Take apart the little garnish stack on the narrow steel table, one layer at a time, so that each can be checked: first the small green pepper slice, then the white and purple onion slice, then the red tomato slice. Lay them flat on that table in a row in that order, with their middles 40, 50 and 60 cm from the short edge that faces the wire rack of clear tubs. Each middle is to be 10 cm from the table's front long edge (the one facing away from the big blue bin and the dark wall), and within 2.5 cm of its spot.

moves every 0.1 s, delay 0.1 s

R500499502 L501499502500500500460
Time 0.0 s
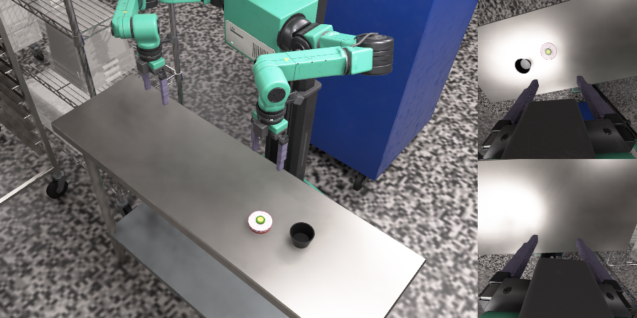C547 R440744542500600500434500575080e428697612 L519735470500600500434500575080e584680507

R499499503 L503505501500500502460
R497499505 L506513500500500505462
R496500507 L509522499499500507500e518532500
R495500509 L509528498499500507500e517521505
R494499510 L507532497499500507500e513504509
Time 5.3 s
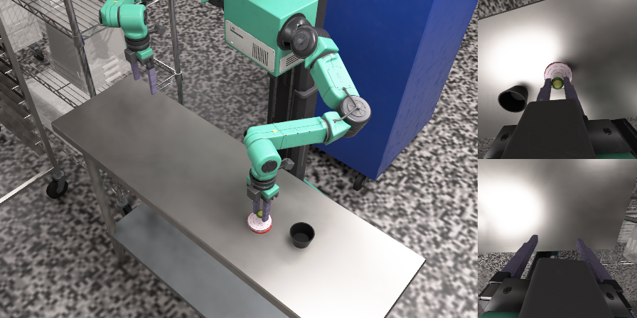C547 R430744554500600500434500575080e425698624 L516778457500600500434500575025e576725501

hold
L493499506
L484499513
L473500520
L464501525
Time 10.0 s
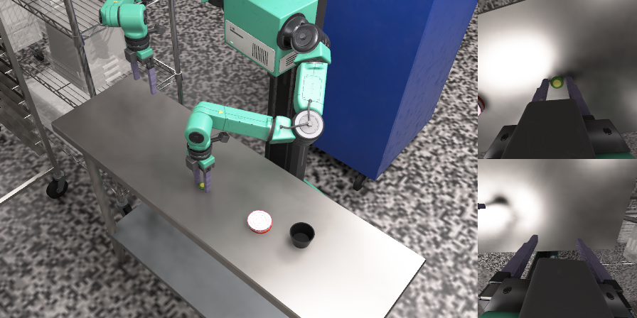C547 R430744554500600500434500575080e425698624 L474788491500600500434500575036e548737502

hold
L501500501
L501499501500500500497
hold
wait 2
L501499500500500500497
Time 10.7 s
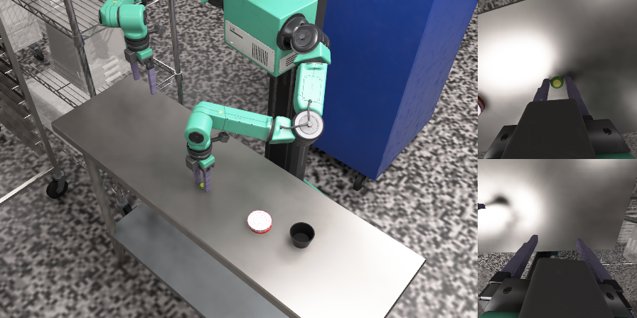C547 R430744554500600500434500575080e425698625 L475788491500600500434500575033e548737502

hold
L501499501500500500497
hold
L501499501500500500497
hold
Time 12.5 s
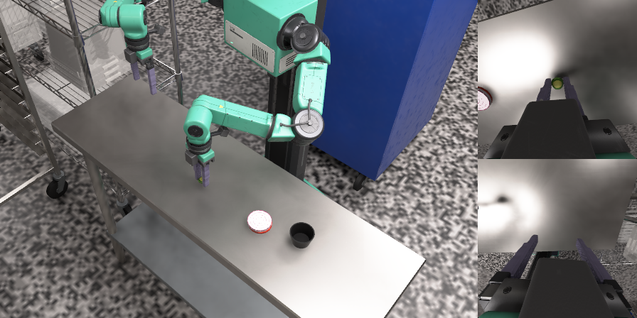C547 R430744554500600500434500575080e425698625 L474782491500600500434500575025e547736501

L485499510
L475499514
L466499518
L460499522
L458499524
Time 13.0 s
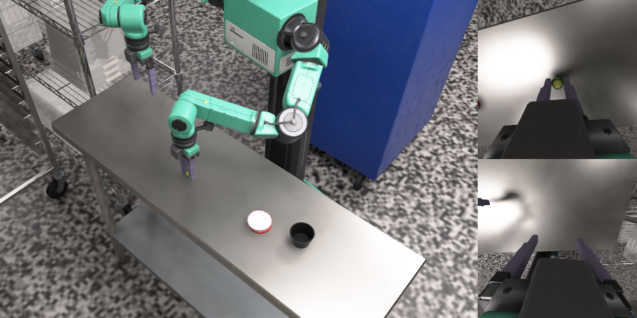C547 R430744554500600500434500575080e425698624 L460782498501600500434500575025e532736505

L458500524
L458501523
L462503521
L468506518
L478509513
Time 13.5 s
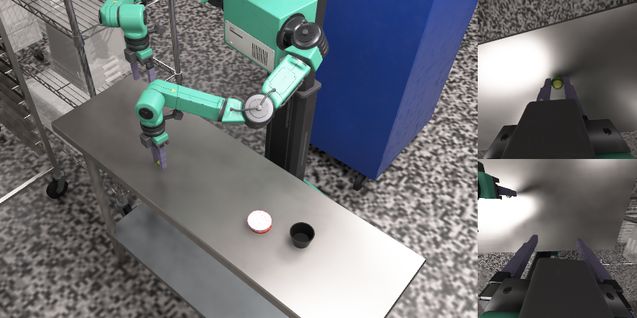C547 R429744554500600500434500575080e425698625 L438784510501600500434501575025e512732517

L488510507
L496508502
L500506500500500501511
hold
hold
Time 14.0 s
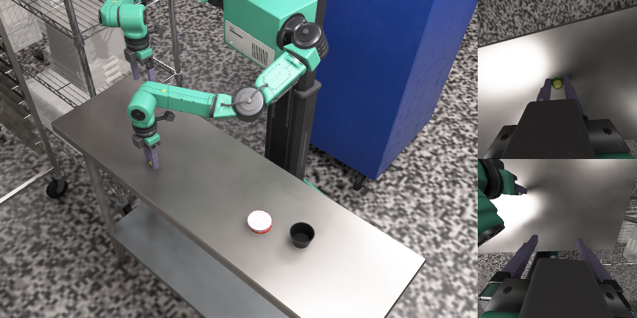C547 R430744554500600500434500575080e425698625 L435788512500600500434500575036e509732520

hold
hold
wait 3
L503499500
hold
hold
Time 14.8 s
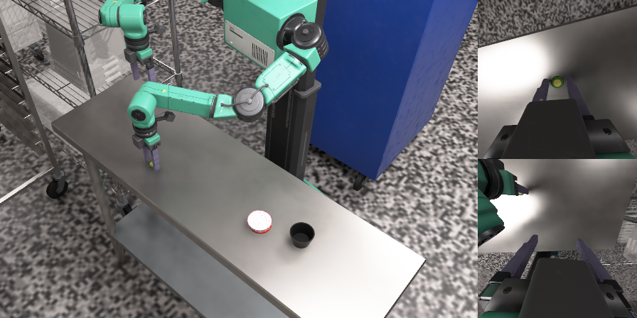C547 R430744554500600500434500575080e425698625 L435788512500600500434500575036e509732520

hold
L502494500500500500540
L504487498500500500540
L512484493500500500540e508496488
L521485488500500500530
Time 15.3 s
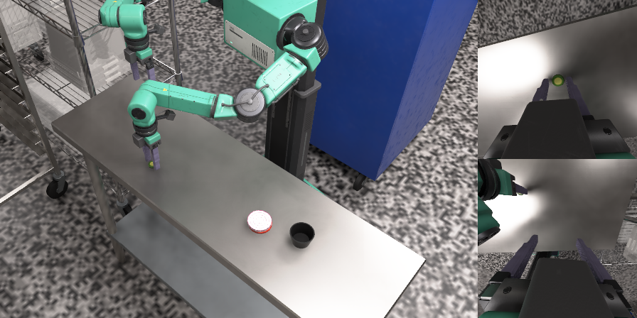C547 R429744554500600500434500575080e425698625 L436785511500600500434500575063e511731517

L531488481
L539490475
L543493472
L545495471
L545496471
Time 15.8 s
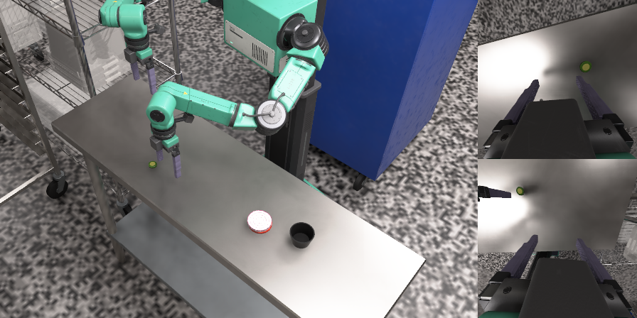C547 R430744554500600500434500575080e425698625 L454780499499600500434500575078e529734506

L545497471
L545498471
L545498471e539493489
L545498471
L545499471
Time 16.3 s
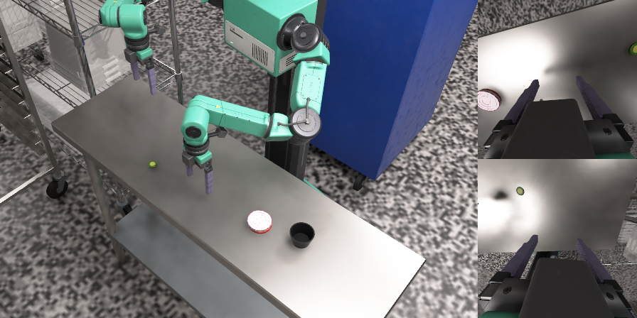C547 R430744554500600500434500575080e425698625 L478778483500600500434500575078e551733499

L545500472
L544499472
L544499472
L544500472
L541500474
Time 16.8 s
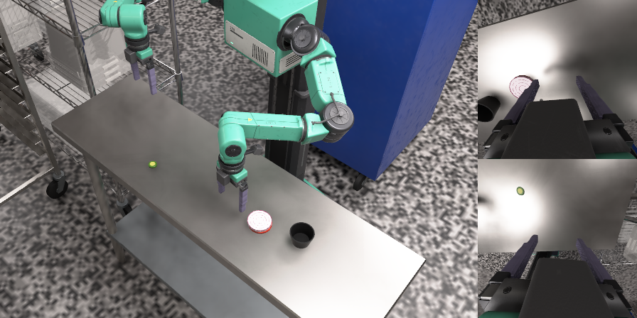C547 R430744554500600500434500575080e425698624 L501778467500600500434500575078e570726499

L536499477
L528499483
L519500489
L510499495
L503499499
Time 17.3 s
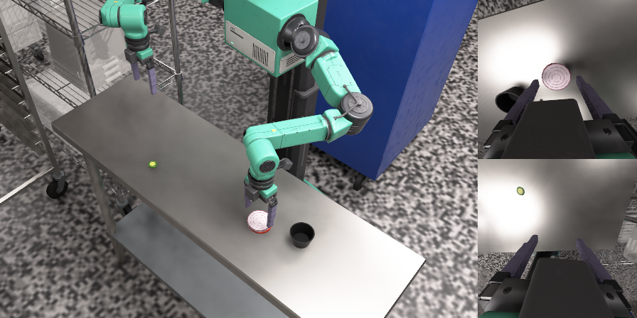C547 R430744554500600500434500575080e425698624 L517779456500600500434500575078e577721500

hold
hold
hold
hold
L499499502
L499499503
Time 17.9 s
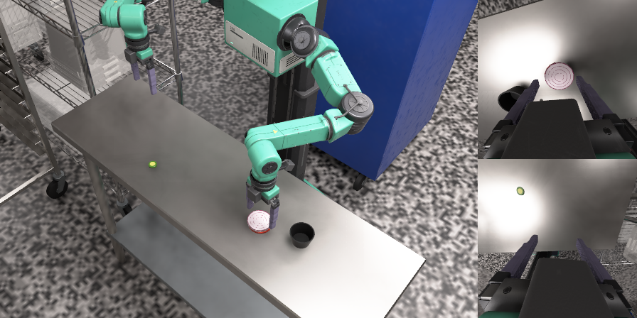C547 R430744554500600500434500575080e425698624 L517779456500600500434500575078e577721500

hold
hold
hold
L499506502
L499513502
L499514502
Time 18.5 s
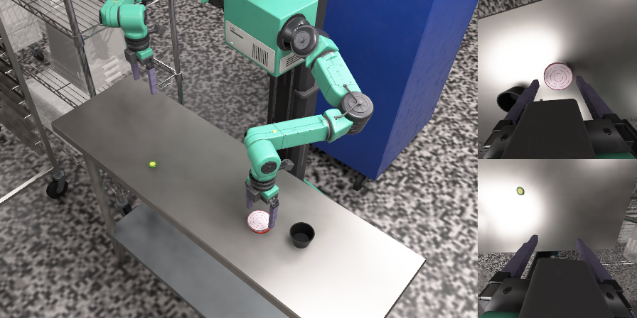C547 R430744554500600500434500575080e425698624 L516781457500600500434500575078e577722500

L500511502
L500507502
L501504501
hold
L500500501
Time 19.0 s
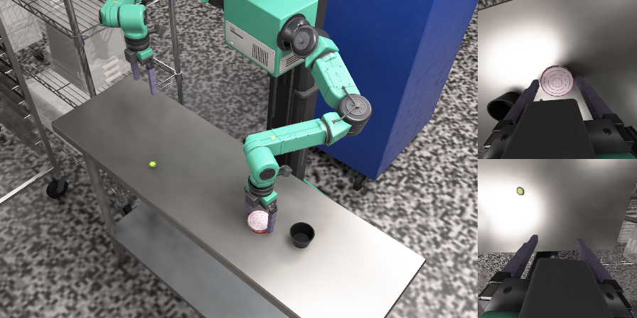C547 R430744554500600500434500575080e425698624 L516786457500600500434500575078e577723501

L500499501499500500497
hold
L501498502500500500500
L500499502500500500497
L500499501
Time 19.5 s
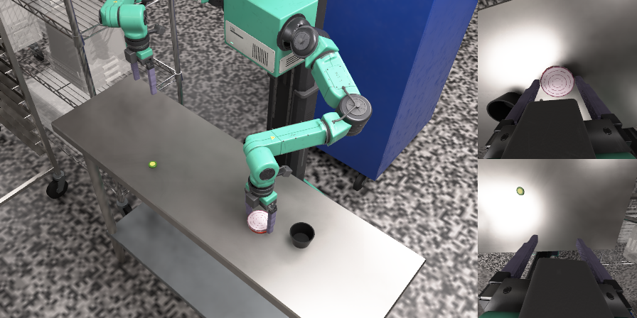C547 R430744554500600500434500575080e425698624 L516786457500600500434500575072e577723501

L500499501500500500497
hold
hold
hold
L501495501
L501491501
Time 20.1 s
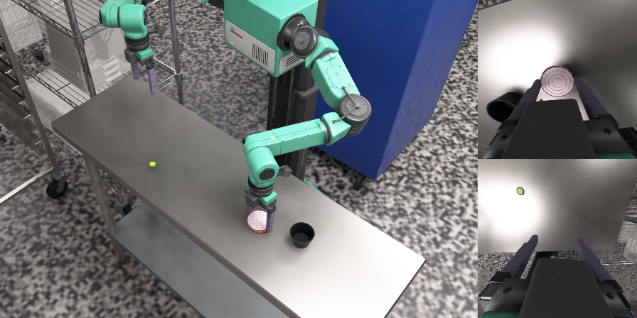C547 R430744554500600500434500575080e425698624 L516786457500600500434500575069e577723501

L500486501
L500483502
L500488502
hold
L501499501
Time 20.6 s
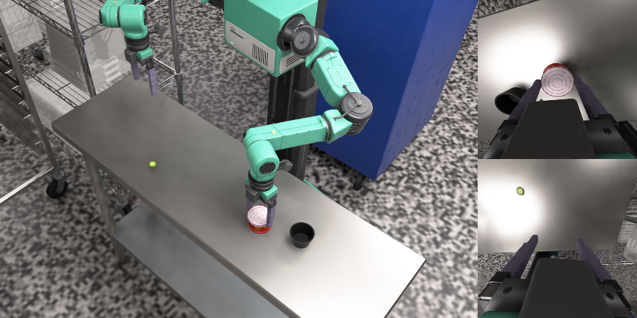C547 R430744554500600500434500575080e425698624 L516780457500600500434500575069e577722500

L501499501
L499499502
L493499506
L484499511
L473499518
L464499523
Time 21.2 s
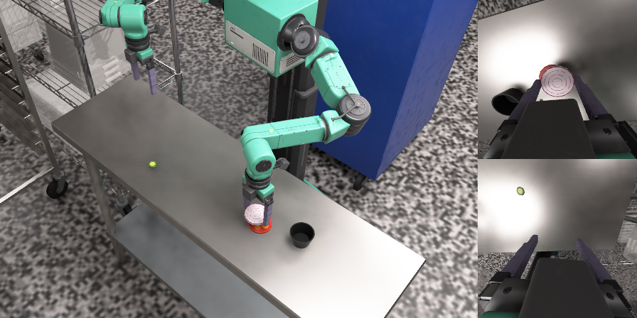C547 R430744554500600500434500575080e425698624 L511780460500600500434500575069e573725500

L458499527e471513497
L455500528
L454500529
L454501529
L455501529
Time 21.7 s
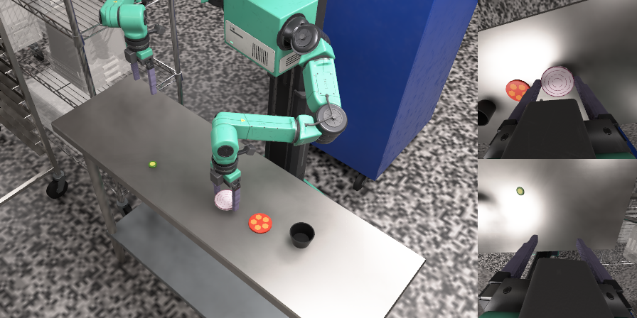C547 R430744554500600500434500575080e425698624 L488780474501600500434501575069e555732499

L455501529
L455502529
L455504528
L459506526
L466508522
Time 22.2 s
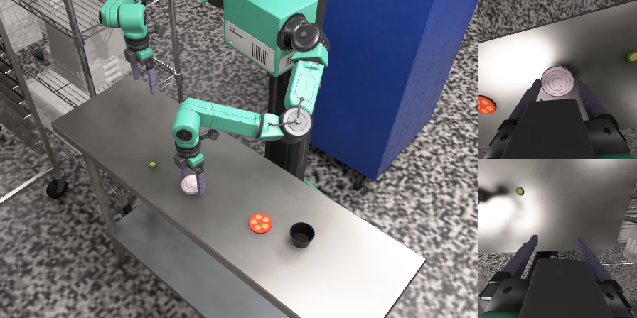C547 R430744554500600500434500575080e425698625 L463782489501600500434501575069e533735505

L477510515
L486510509
L494508504
L500506502500500501509
hold
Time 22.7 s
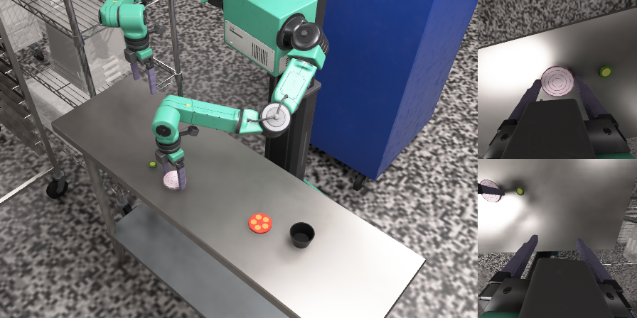C547 R430744554500600500434500575080e425698625 L453787495501600500434501575069e526736508

hold
L501499500
hold
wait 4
L502499500
hold
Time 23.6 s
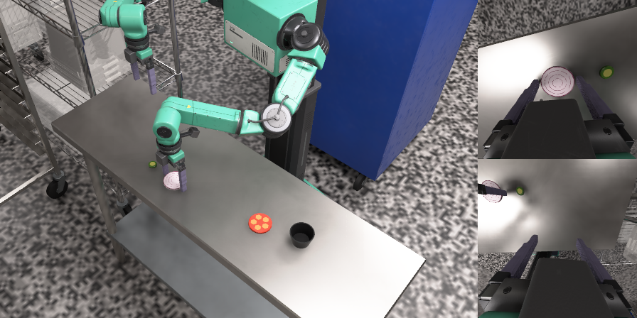C547 R430744554500600500434500575080e425698625 L454788495500600500434500575078e527736508

L502500500
hold
L501499500
L501498500
L502493500
L504488499
